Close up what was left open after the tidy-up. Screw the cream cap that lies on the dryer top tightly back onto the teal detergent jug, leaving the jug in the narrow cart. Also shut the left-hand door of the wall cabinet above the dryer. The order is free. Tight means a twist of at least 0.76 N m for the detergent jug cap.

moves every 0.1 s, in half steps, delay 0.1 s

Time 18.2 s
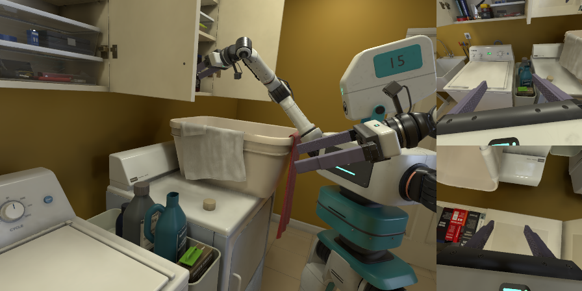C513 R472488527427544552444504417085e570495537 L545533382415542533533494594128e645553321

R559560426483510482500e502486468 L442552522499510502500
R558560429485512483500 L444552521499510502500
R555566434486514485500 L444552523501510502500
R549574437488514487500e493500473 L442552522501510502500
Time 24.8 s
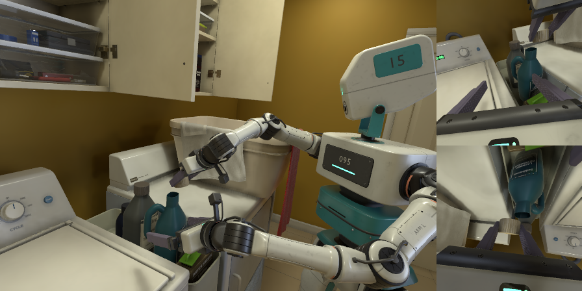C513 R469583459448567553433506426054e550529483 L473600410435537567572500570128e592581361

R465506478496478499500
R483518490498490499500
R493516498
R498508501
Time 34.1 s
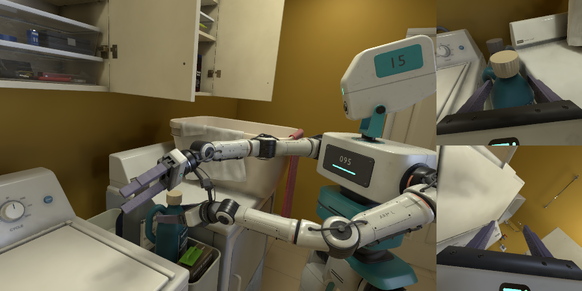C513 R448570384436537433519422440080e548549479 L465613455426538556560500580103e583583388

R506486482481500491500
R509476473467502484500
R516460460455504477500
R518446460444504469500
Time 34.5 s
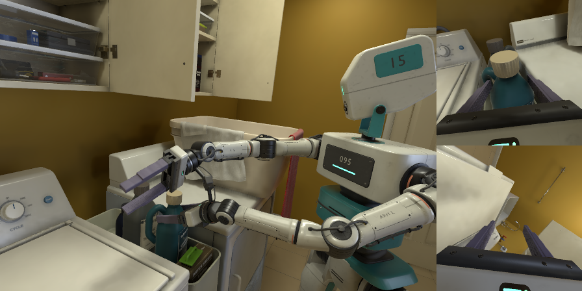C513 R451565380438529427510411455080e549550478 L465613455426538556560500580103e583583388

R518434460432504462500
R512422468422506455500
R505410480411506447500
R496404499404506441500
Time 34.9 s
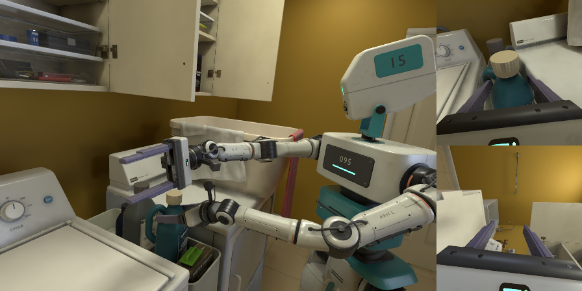C513 R455548372440506420479403509080e549551477 L465613455426538556560500580103e583583388

R481406524398508434500
R467412546392508429500
R453430571387508427500
R439456591382508424500
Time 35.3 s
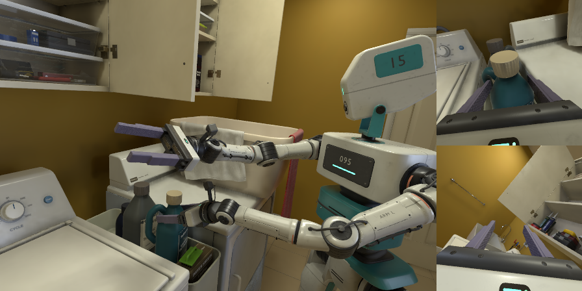C513 R450527378431478431442460571080e550555476 L465613455426538556560500580103e583583388

R429486606382510422500e505524497
R426518617382512422500
R431550620382514424500
R437582614385516425500
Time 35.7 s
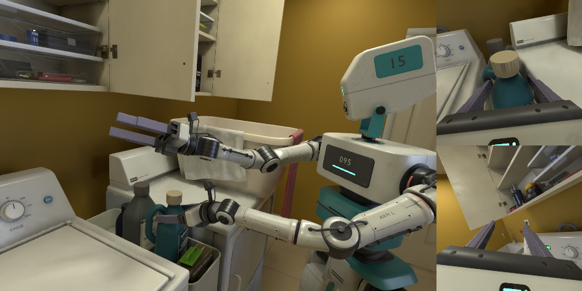C513 R435526402411477462456563564080e551560475 L465613455426538555560500580103e583584388

R449606603390518428500
R464622588397520430500
R478630572404522435500
R490630556413524438500
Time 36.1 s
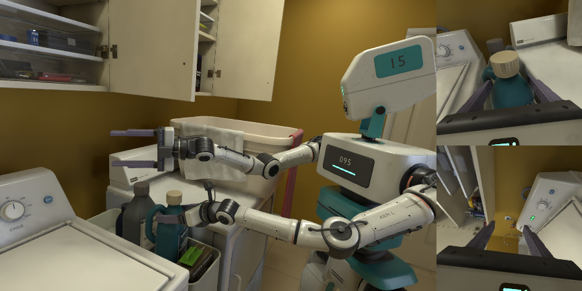C513 R426550424402507483509599492080e552566475 L465613455426538555560500580103e583584388

R503624541423522444500
R510612528433522450500
R514596521445520457500
R516578512457516464500
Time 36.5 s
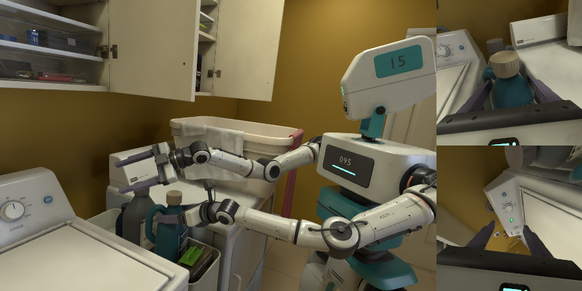C513 R427575432409538486538568437080e553570474 L465613455426538555560500580103e583584388

R514562507468512471500
R511542503476508481500
R504524501487504489500
R500510500
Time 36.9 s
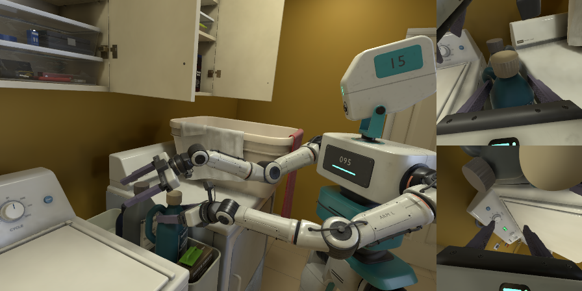C513 R431587434416551482543543421080e554572474 L465613455426538555560500580103e583583388

hold
hold
R498502501
R507504504502496493500
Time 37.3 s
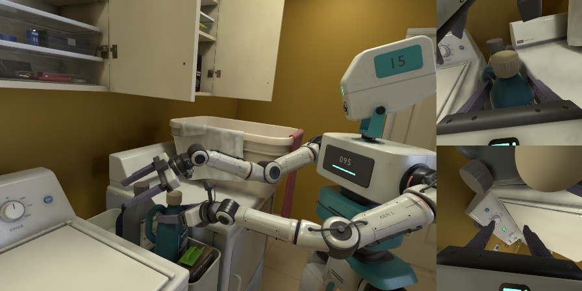C513 R431587434416552482543543421080e554572474 L465613455426538555560500580103e583583388

R519506509503492487500
R531506516505486478500
R543510520505482472500
R549506520504480470500
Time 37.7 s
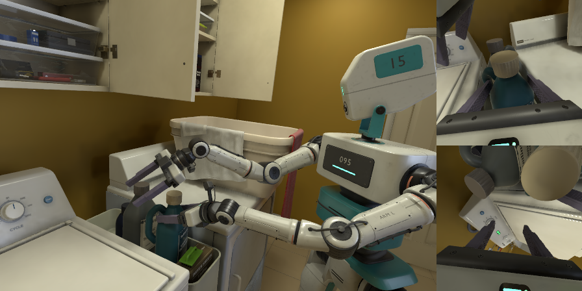C513 R437588436425562477555539426080e554573475 L465613455426538555560500580103e583583388

R551506522506480469500
R550504524506480469500
R550506526506478467500
R552506525506478467500
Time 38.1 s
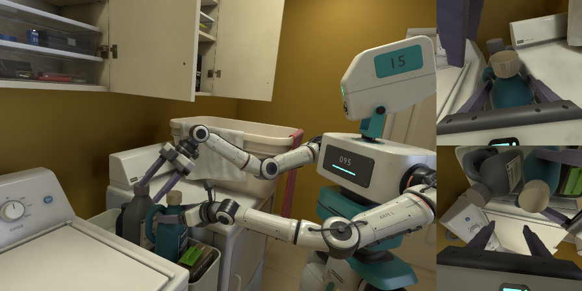C513 R449589441445578470573527437080e552570477 L465613455426538555560500580103e583584388

R552504525506480469500
R552504523506480469500
R550508524506482469500
R539518523504486476500
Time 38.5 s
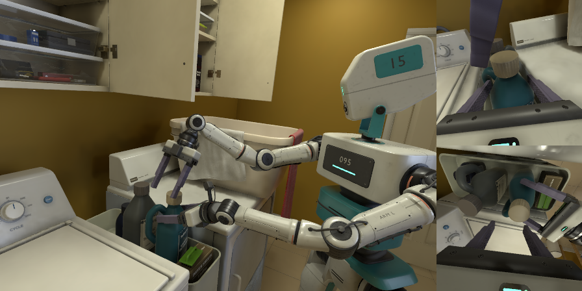C513 R461589446470589466586511451080e548562481 L465613455426538555560500580103e583584388

R527530522502490483500
R517538518503492489500
R509536516502496493500
R503522510501498496500
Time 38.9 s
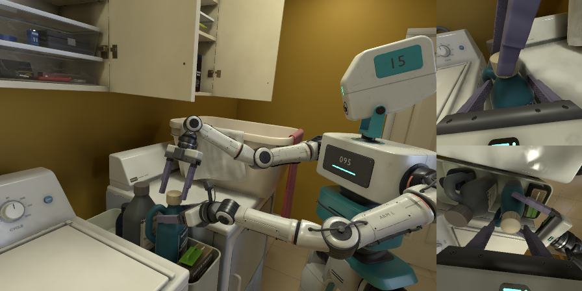C513 R467595451483593467591502458080e546562484 L465613455426538555560500580103e583584388

hold
hold
R498504499500500500460
R496504499500500500460
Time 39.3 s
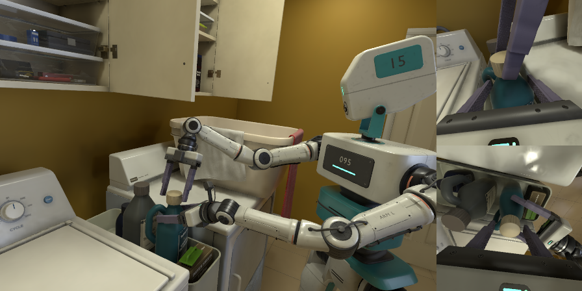C513 R468596452484593467591501458080e546563485 L465613455426538555560500580103e583584388

R496504499500500500460
R496502501500500500460
R494502502500502500490
R494502502500502500490
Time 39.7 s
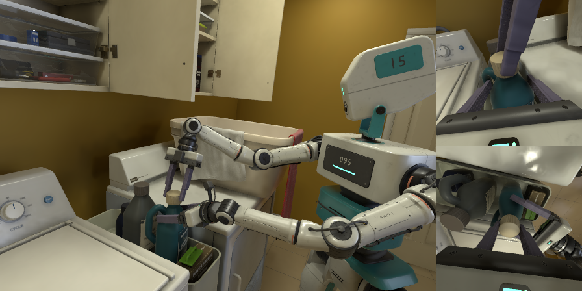C513 R468597451484593466591500458054e546563485 L465613455426538555560500580103e583584388

R494504502500502500490
R492506502500510500500
R492508502500520500500
R493510504500530500500
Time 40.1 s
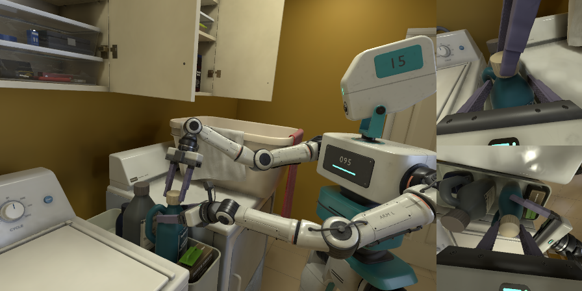C513 R468597451483593467589500454054e547564484 L465613455426538556560500580103e583584388

R493512504500536500500
R493512504500538500500
R493512504500540500500
R493512504500540500500
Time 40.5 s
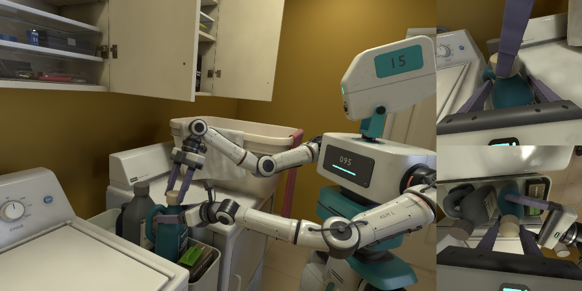C513 R468597451475593473574500433054e550569481 L465613455426538556560500580103e583584388

R493512504502540499500
R493512504502540499500
R493512504500538500500e515508479
R493512504500538500500
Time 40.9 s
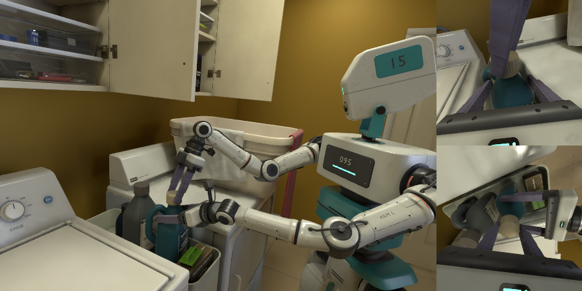C513 R467597452468593481551500414054e552572477 L465613455426538556560500580103e583584388

R493512504502540499500
R493512504500540500500
R493512504500540500500
R493512504502540499500
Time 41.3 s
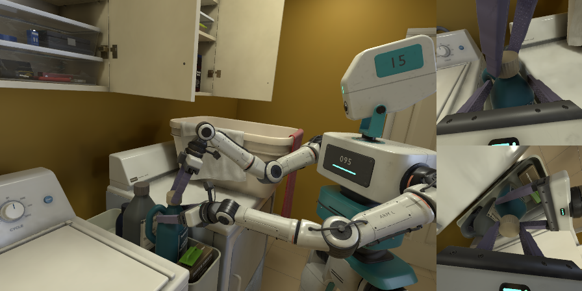C513 R467597452464593491524500403054e555572473 L465613455426538556560500580103e583583388

R493512504500538500500
R493510504500538500500e497496503
R493510504500538500500
R493508504500538500500
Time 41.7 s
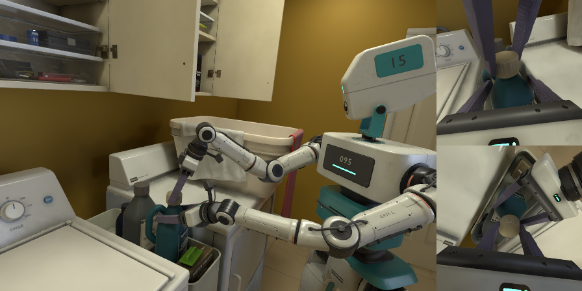C513 R467597453463593502496500400054e555570471 L465613455426538556560500580103e583583388

R495506503500540500500
R495506503500540500500
R495504503500538500500
R495502503500530500500
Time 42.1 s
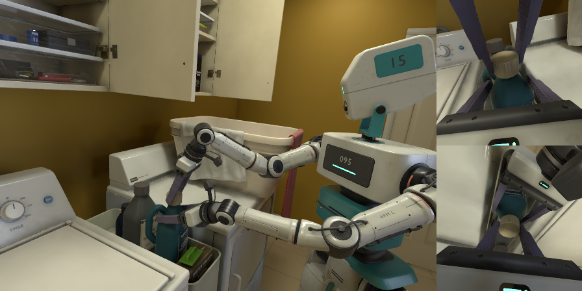C513 R467597453465593512467500406054e555565470 L465613455426538556560500580103e583583388

R495502503500522500500
hold
R494502502
hold
